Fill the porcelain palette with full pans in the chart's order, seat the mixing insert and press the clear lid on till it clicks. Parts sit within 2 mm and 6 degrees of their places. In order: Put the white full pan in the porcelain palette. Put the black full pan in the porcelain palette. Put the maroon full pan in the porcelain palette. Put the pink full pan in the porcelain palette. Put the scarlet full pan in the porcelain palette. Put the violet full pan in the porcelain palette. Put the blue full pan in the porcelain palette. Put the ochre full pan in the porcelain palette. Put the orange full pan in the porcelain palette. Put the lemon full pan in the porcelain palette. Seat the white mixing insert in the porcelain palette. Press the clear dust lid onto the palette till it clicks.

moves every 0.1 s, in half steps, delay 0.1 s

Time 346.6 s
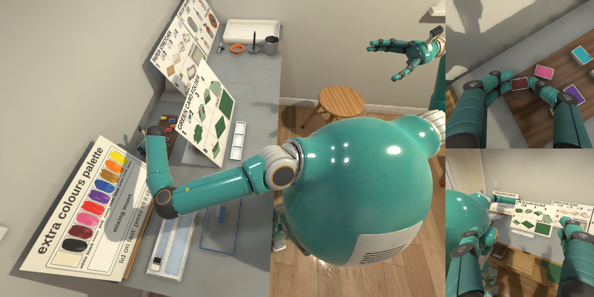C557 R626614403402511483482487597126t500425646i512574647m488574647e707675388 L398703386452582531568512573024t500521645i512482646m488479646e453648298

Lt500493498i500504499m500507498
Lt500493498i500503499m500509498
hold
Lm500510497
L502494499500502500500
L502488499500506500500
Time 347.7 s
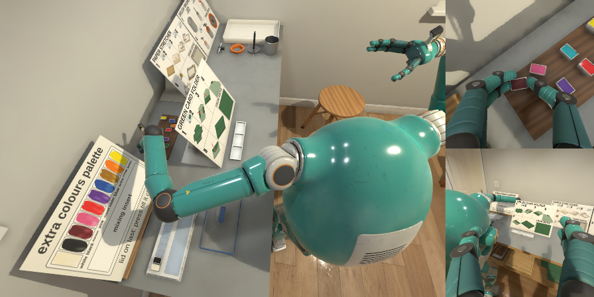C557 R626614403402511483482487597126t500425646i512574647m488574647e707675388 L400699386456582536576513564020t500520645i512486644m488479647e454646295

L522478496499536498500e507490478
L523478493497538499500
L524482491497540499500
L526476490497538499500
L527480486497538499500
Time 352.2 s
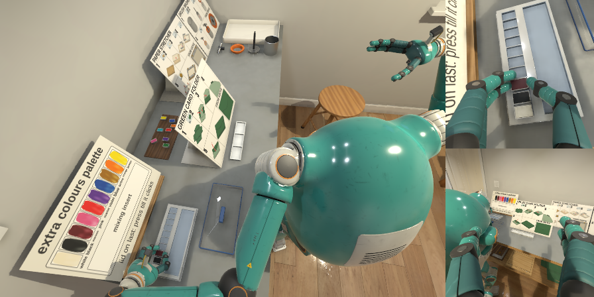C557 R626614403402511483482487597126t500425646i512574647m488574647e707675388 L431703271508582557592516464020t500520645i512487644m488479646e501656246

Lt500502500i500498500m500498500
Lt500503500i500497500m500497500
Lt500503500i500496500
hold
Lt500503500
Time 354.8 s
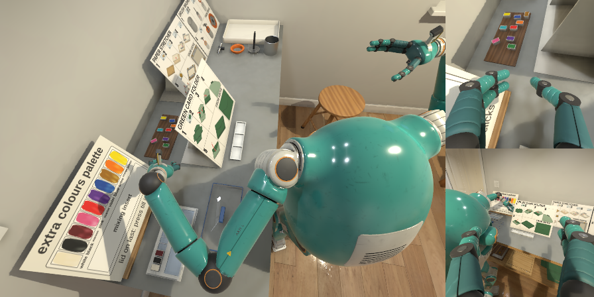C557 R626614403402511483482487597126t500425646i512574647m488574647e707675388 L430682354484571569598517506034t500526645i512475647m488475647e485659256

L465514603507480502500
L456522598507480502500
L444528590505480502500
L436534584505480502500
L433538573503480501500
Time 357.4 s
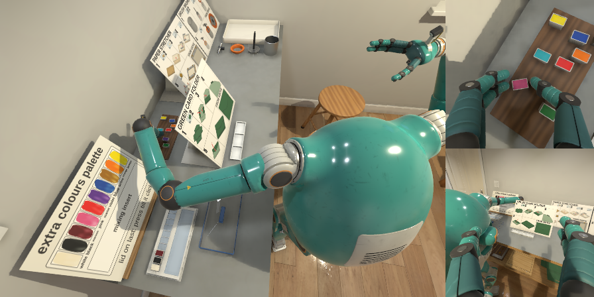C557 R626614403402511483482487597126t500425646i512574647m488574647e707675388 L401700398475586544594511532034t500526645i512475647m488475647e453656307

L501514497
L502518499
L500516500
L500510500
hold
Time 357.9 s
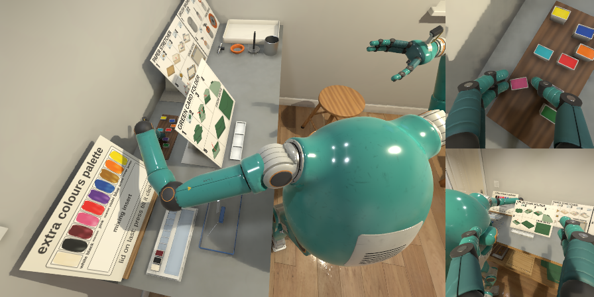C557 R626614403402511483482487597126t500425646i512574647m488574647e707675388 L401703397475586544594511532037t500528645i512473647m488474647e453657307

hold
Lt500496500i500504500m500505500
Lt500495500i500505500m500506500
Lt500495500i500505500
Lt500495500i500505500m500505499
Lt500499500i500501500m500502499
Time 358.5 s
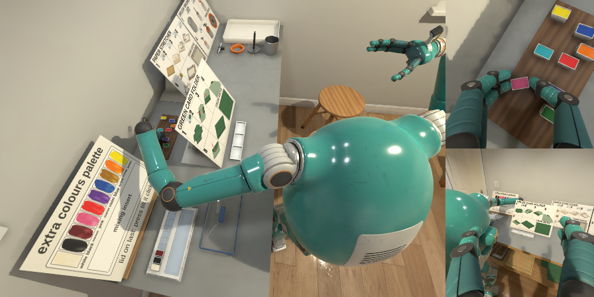C557 R626614403402511483482487597126t500425646i512574647m488574647e707675388 L401704397475586544594511532028t500523645i512478647m488479647e453658307

Lt500496499i500502499m500504499
Lt500493497i500504498m500507498
Lt500491497i500505498m500508498
Lt500493498
Lt500493498m500509497
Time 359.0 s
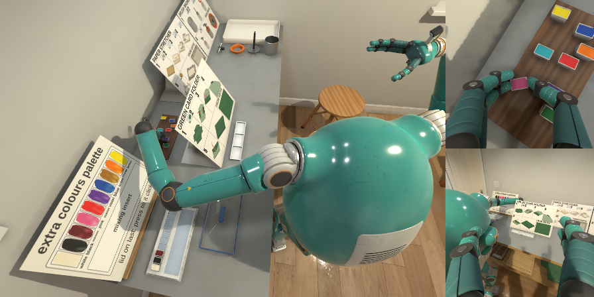C557 R626614403402511483482487597126t500425646i512574647m488574647e707675388 L401704397475586544594511532022t500520645i512483645m488479647e453658307

Li500502500m500510497
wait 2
L502494499
L506486498500502500500
L515474490502506499500
L531466480503510501500
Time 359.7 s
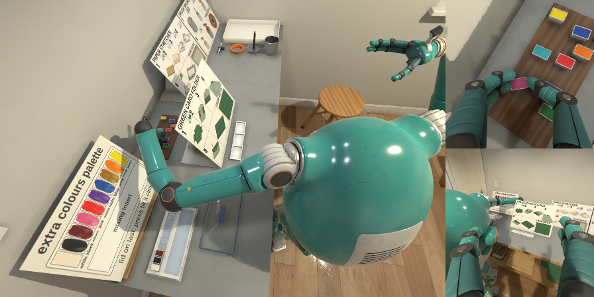C557 R626614403402511483482487597126t500425646i512574647m488574647e707675388 L402701397475586544594511531021t500520645i512485645m488479647e453657306

L547460467504516500500
L559458454504520500500
L565460441505524502500
L569462429505526502500
L565466417504526500500
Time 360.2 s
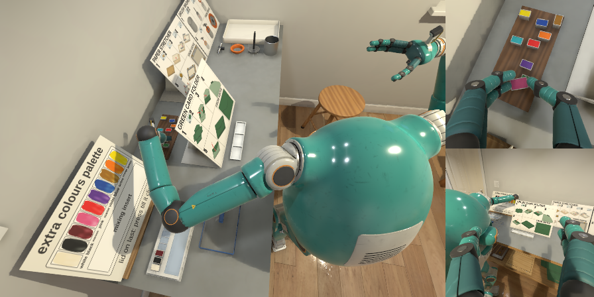C557 R626614403402511483482487597126t500425646i512574647m488574647e707675388 L417691385482584552598512515021t500520645i512485645m488479647e458657291

L556470412504524499500
L547478405502522499500
L541484399500520500500
L531492396497518499500
L521498393497516499500
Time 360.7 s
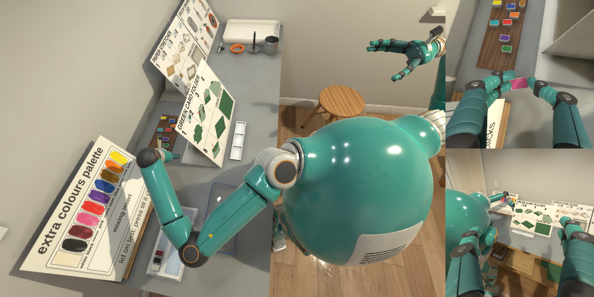C557 R626614403402511483482487597126t500425646i512574647m488574647e707675388 L430684360492583556599513495021t500520645i512485645m488479647e472660269

L512504392496514500500
L510508391496512500500
L505510391496510501500
L504514392496510501500
L502516394496512501500
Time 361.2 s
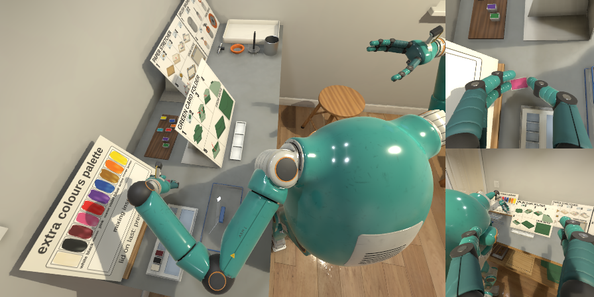C557 R626614403402511483482487597126t500425646i512574647m488574647e707675388 L433686330497584554598513484021t500520645i512485645m488479647e488661255

L500518393496512500500
L499518391496510501500
L500518393498512501500
L497520392498512501500
L497522396498512501500
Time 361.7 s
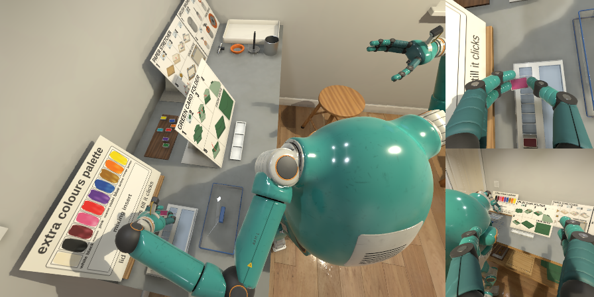C557 R626614403402511483482487597126t500425646i512574647m488574647e707675388 L433691301502586552595514473021t500520645i512485645m488479647e500659247

L496524405498512501500
L495524419498510501500
L494524438498508501500
L494524457498506501500
L495518476
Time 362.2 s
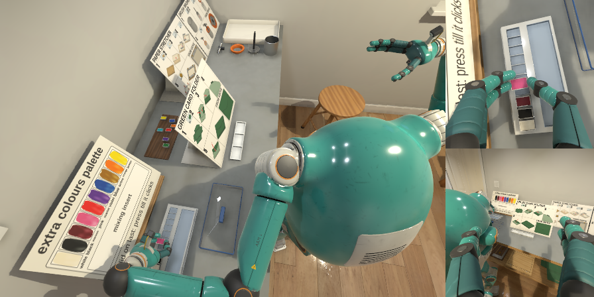C557 R626614403402511483482487597126t500425646i512574647m488574647e707675388 L432698279506586551592514464021t500520645i512485645m488479647e503657246

L498514490
hold
hold
hold
L500506500500502500500
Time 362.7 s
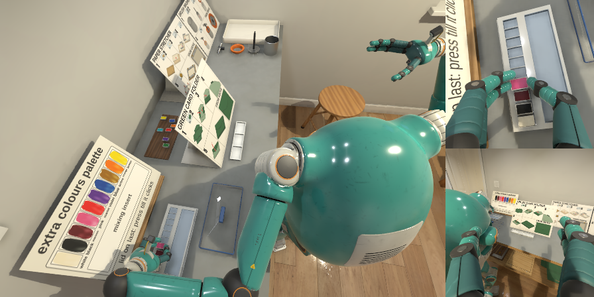C557 R626614403402511483482487597126t500425646i512574647m488574647e707675388 L432700277507586550592514463021t500520645i512485645m488479647e503658246

L499512498501504502500
L499512498
L500510500
L500508500
L500506500
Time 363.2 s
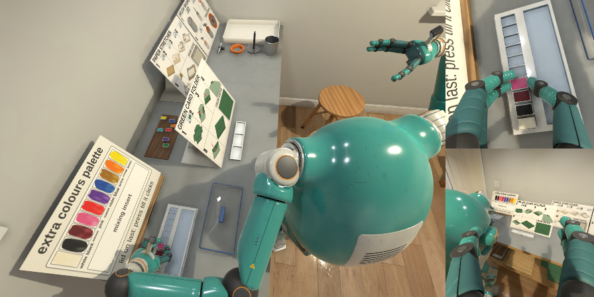C557 R626614403402511483482487597126t500425646i512574647m488574647e707675388 L431703277507586550591515462021t500520645i512485645m488479647e502659246

L500504500
Lt500494499i500501500m500511497
hold
hold
Lt500497499m500506498
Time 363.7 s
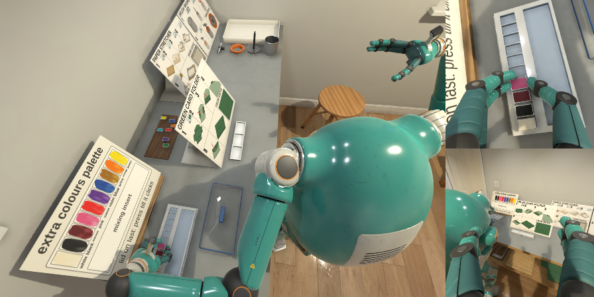C557 R626614403402511483482487597126t500425646i512574647m488574647e707675388 L431703277507586550591515462020t500520645i512486645m488479647e503659246

Lt500500499i500499500m500501500
Lt500502500i500498500m500499500
Lt500503500i500496500m500497500
Lt500503500i500496500
hold
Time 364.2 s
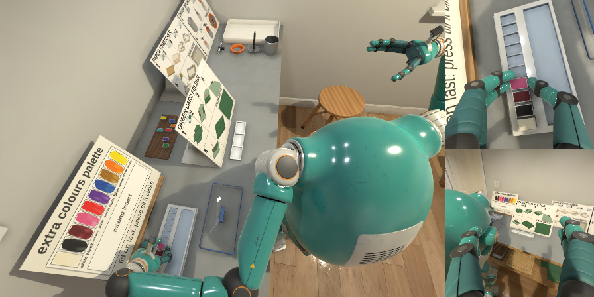C557 R626614403402511483482487597126t500425646i512574647m488574647e707675388 L431703277507586550591515462024t500521645i512484645m488477647e502659246

Lt500503500
hold
L501496504t500507501i500495501m500497500
L501486508t500508501i500493501
L503474520t500505501m500498499
L505468536t500501500i500495501
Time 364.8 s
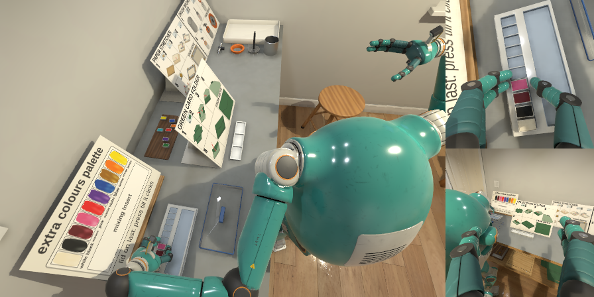C557 R626614403402511483482487597126t500425646i512574647m488574647e707675388 L432702278507586550591515462034t500527645i512479645m488474647e503659246

L505464554t500499500
L506460573502500499500
L508460587t500499500
L507464598504498499500
L504468606
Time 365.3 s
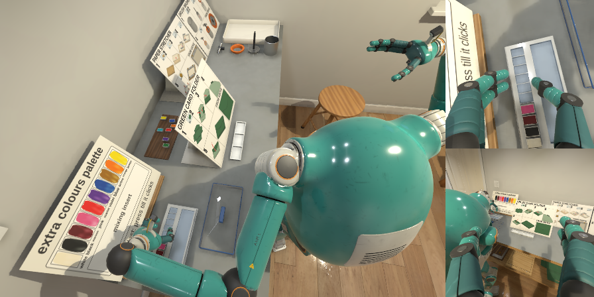C557 R626614403402511483482487597126t500425646i512574647m488574647e707675388 L433692294507586551591515462038t500528645i512474646m488473646e501657246

L501470609504500499500
L497474610506500498500
L495480609506498498500
L493484610506498498500
L489488611506498498500
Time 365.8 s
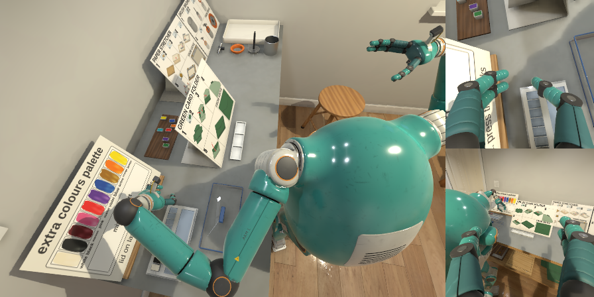C557 R626614403402511483482487597126t500425646i512574647m488574647e707675388 L434684323508584554592515464037t500528645i512474646m488473646e490657252

L486492610
L484496609506500498500
L484500609506498498500
L482504610506498498500
L482508610506498498500
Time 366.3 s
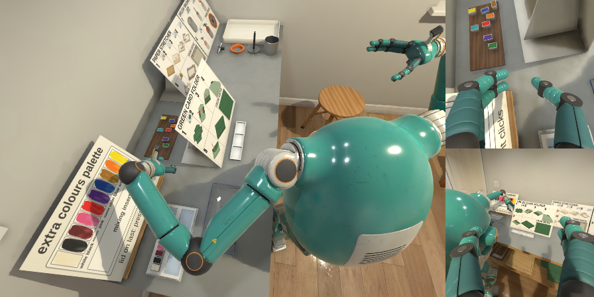C557 R626614403402511483482487597126t500425646i512574647m488574647e707675388 L430682354509582557593514465037t500528645i512474646m488473646e473657266

L479512609506498500500
L479516609506498500500
L479520609506498498500
L477524607504498499500
L476528605504496500500
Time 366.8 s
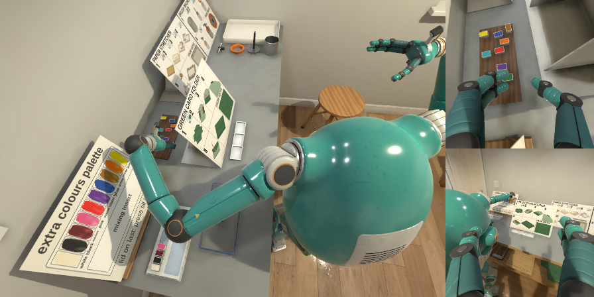C557 R626614403402511483482487597126t500425646i512574647m488574647e707675388 L425686383510578561593514467037t500528645i512474646m488473646e460657286

L478532598504496500500
L480534587
L481534574504498500500
L486532553
L491528533502498499500
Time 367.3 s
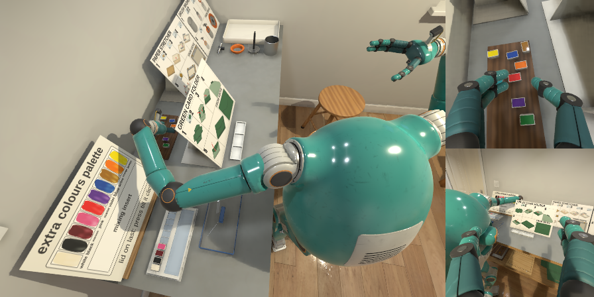C557 R626614403402511483482487597126t500425646i512574647m488574647e707675388 L419693408509577564594514470037t500528645i512474646m488473646e453658308

L496522517
L498514507
L499506503
hold
hold
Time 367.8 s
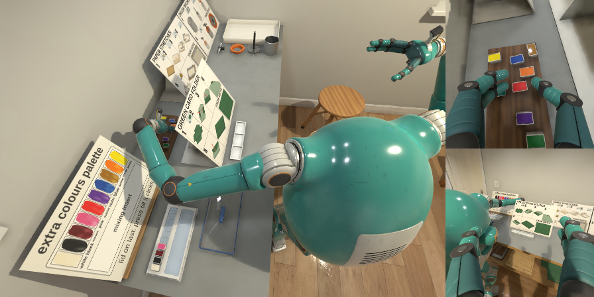C557 R626614403402511483482487597126t500425646i512574647m488574647e707675388 L418698413509576564595514471037t500528645i512474646m488473646e453660313

hold
L503504497
L507506495500498500500
L505514496
L504520499
L500516500
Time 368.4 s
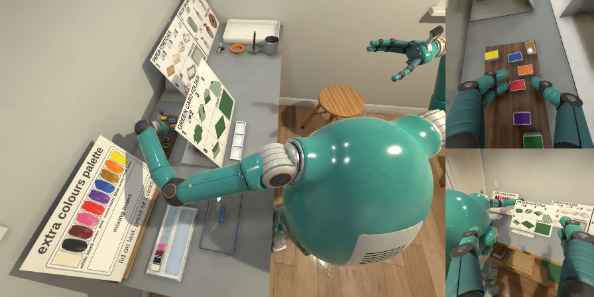C557 R626614403402511483482487597126t500425646i512574647m488574647e707675388 L418701413508576564595514472037t500528645i512474646m488473646e454661312

L500506500
L506502500
L515500499
L516500498
L516500498
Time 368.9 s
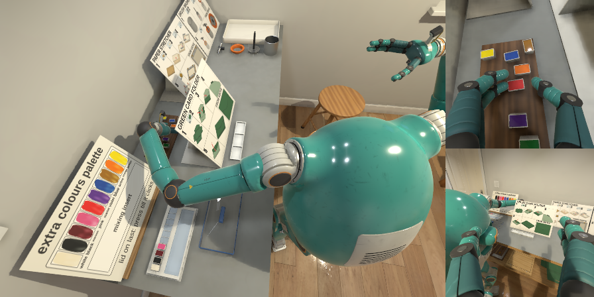C557 R626614403402511483482487597126t500425646i512574647m488574647e707675388 L420702413508576564595514472037t500528645i512474646m488473646e454662311

L516500496
L515498499
L506492500
L498484501
L494486500
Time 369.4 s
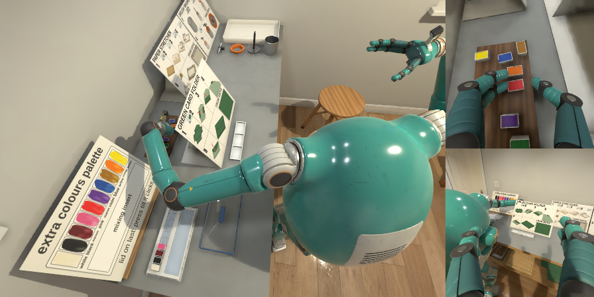C557 R626614403402511483482487597126t500425646i512574647m488574647e707675388 L423701412508576564595514472037t500528645i512474646m488473646e455662308

L492494501
hold
hold
hold
L496504501
L494508502500498500500
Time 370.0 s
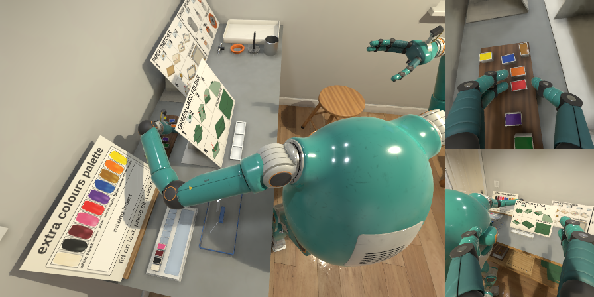C557 R626614403402511483482487597126t500425646i512574647m488574647e707675388 L422700412508576564595514472037t500528645i512474646m488473646e454661309

L496516501
L498518501500498500500
L500514500
L500508500
L500506500
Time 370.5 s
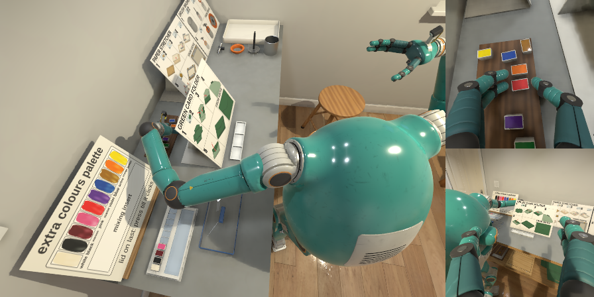C557 R626614403402511483482487597126t500425646i512574647m488574647e707675388 L421703413507576564595514473037t500528645i512474646m488473646e455663310

hold
hold
Lt500497500i500503500m500503500
Lt500496500i500504500m500504500
Lt500496500
Lt500496500i500504500m500504500
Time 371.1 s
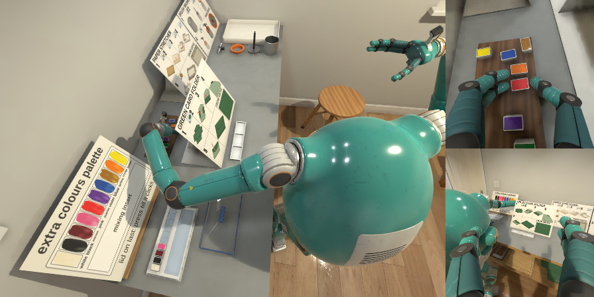C557 R626614403402511483482487597126t500425646i512574647m488574647e707675388 L421704413507576564595514473033t500526645i512476646m488475646e455663310

Lt500496500i500504500m500504500
Lt500496500i500504500m500504500
Lt500501500i500499500m500499500
Lt500498499i500501499m500502499
Lt500494498i500503499m500504499
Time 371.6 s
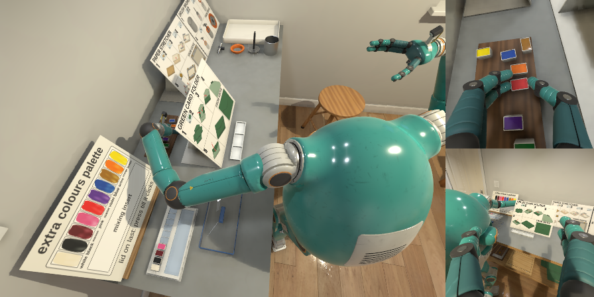C557 R626614403402511483482487597126t500425646i512574647m488574647e707675388 L421704413507576564595514473025t500522645i512481646m488478647e455663310

Lt500492498i500505499m500506499
hold
Lt500494498i500504499m500508498
Lm500510497
hold
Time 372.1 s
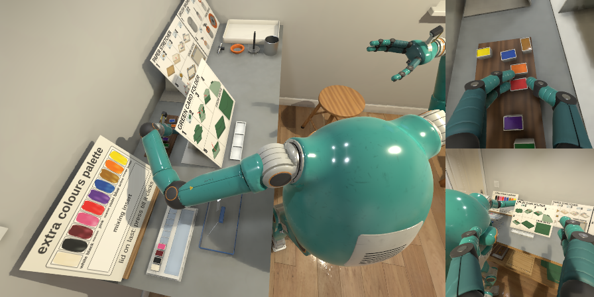C557 R626614403402511483482487597126t500425646i512574647m488574647e707675388 L421704413507576564595514473021t500519644i512485645m488478647e455663310

hold
L501492497i500501500
L500484496500502500500
L501472485500504500500
L503462469500508500500
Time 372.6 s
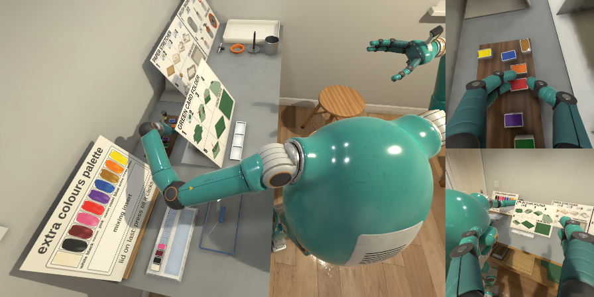C557 R626614403402511483482487597126t500425646i512574647m488574647e707675388 L421701412508576564595514472020t500519644i512486645m488478646e455662309

L505454447500512500500
L509452428500514500500
L511454412498514501500
L514462403499512503500
L516470396501508502500
